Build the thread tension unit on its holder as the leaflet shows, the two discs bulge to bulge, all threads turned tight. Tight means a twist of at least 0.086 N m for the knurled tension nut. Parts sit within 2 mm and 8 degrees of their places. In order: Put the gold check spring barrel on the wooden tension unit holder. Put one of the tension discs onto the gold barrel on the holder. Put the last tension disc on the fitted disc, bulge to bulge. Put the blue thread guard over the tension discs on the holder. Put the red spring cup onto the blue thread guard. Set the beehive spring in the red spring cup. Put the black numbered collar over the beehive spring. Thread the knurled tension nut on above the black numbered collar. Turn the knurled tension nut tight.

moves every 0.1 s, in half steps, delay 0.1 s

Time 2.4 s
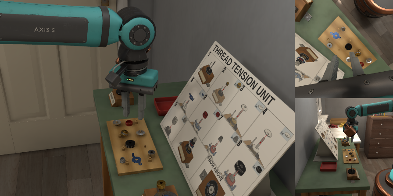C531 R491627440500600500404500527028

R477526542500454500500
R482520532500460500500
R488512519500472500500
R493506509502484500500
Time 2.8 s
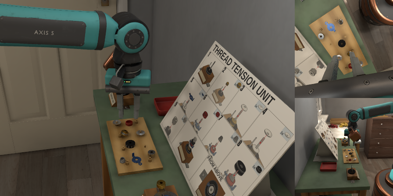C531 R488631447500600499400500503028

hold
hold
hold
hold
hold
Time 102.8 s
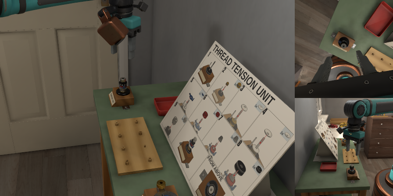C531 R480614509500600500582500443060

R496500500
hold
hold
R498498498
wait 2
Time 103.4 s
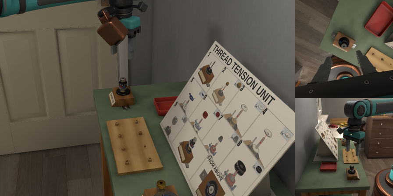C531 R480614510500600500582500443060

hold
hold
hold
hold
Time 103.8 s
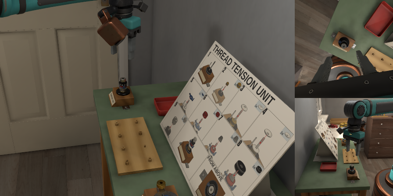C531 R480614510500600500582500443060

hold
hold
hold
hold
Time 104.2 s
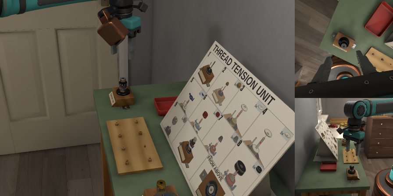C531 R480614510500600500582500443060

done
